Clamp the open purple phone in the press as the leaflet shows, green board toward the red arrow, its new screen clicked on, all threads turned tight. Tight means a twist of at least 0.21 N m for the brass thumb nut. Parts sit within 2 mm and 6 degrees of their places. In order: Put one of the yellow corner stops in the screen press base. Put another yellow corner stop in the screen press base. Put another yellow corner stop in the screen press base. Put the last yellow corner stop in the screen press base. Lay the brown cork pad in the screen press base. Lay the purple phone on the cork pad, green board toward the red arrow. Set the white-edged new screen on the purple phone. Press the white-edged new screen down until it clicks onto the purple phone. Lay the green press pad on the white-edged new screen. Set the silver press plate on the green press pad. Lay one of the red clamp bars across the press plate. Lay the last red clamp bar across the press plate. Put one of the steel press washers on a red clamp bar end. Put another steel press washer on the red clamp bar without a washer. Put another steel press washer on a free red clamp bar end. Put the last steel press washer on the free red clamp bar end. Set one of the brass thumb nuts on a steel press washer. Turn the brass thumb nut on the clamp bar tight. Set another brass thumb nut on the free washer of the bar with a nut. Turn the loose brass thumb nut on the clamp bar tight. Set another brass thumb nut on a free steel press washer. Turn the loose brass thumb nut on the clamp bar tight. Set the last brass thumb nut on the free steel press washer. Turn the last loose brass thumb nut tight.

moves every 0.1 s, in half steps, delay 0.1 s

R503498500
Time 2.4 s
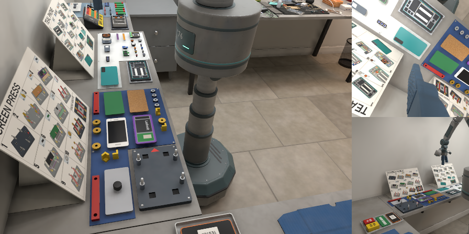C540 R429589508500600500550500413090e490452520

B500503500
B499511500
B499522500
B498533499
B498544499
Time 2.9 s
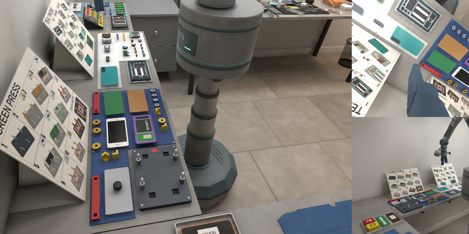C540 R432589503500600500549500413090e492452516

B497553499
B496560500
B496565500
B496569499
B496571499
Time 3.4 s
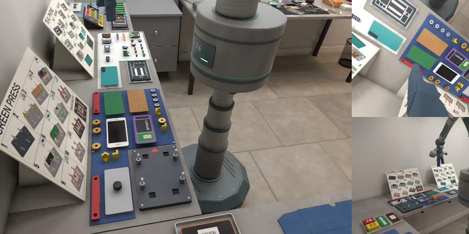C540 R448589479500600500549500413090e507452493

B496571499
B496569499
B496564499
B497558500
B497551500
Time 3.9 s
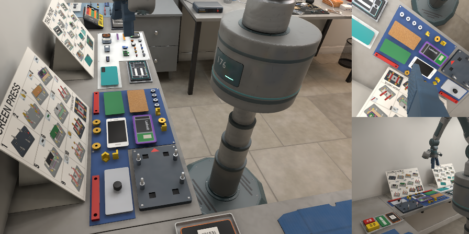C540 R467589450500600500549500413090e526452464

B498543499
B498532499
B499521500
hold
hold
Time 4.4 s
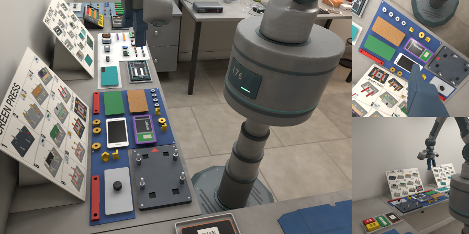C540 R477589435500600500549500413090e537452447

hold
hold
hold
hold
hold
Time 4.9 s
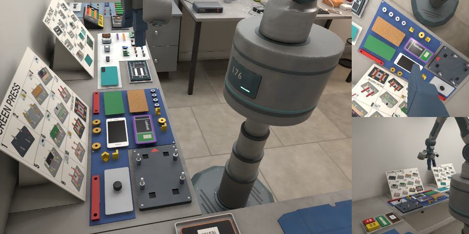C540 R477589435500600500549500413090e538452447

hold
R517486491499510502500
R536472480498522506500
R565450462496540512500
R588434450495554516500
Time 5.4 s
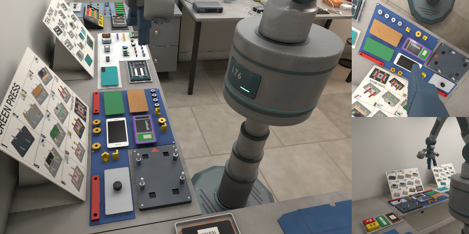C540 R481586433498600499540500408090e542450447

R600426444496560518500
R598428447498560516500
R573444458499546512500
R549464473499532507500
R523484487
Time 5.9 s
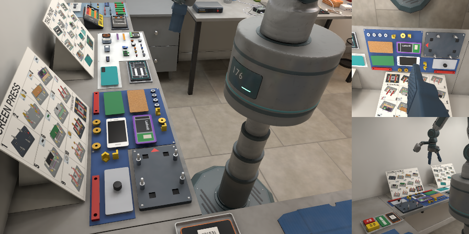C540 R503569421483599502493500400090e573439448

R508494496500504500500
hold
hold
hold
hold
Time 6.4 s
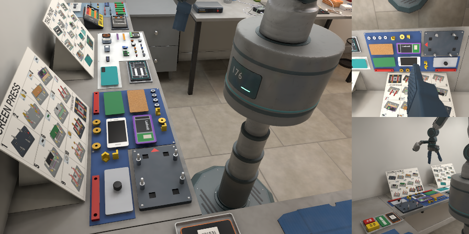C540 R505568420483598502489501401090e576438449

R503496502
hold
R504496501
hold
hold
hold
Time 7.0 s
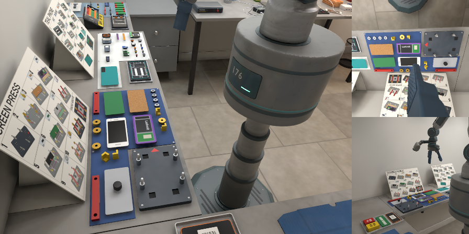C540 R505568420483598502489500401090e577438449

R502500501
R502506501e498508499
R502514501e500518500
R502524501e500528500
R502532501e500536500
R502540501e498542499
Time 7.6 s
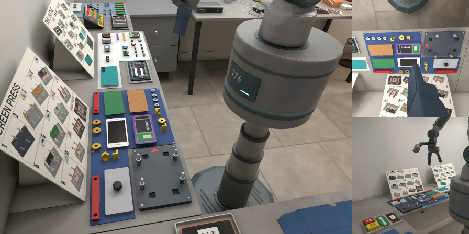C540 R505572420483598502489500401090e576441449

R503548502e496546499
R503554500e491546495
R503550500e492546497
R502546501e497544498
R503542502e500544500
